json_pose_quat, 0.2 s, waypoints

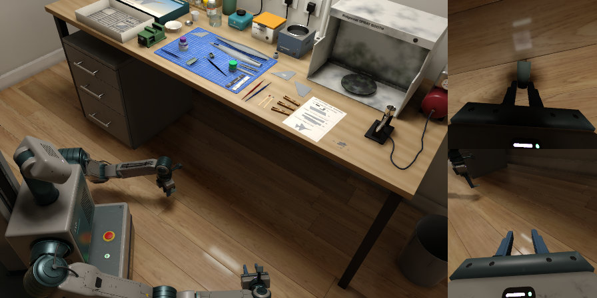R 769 -105 160, 0 87 -50, 100 0 0, 38. L 419 389 85, -1 -1 -100, 47 -88 1, 22. Camera 513 -819 1640, 11 69 -72, 99 -12 3
{"right": {"position": [0.769, -0.105, 0.160], "rotation": [0.353, -0.614, -0.612, -0.353], "gripper": 0.038}, "left": {"position": [0.419, 0.389, 0.085], "rotation": [0.004, 0.970, 0.241, -0.004], "gripper": 0.022}}

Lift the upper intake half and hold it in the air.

{"right": {"position": [0.768, -0.105, 0.162]}, "left": {"position": [0.420, 0.389, 0.087], "rotation": [0.004, 0.970, 0.242, -0.005], "gripper": 0.020}}
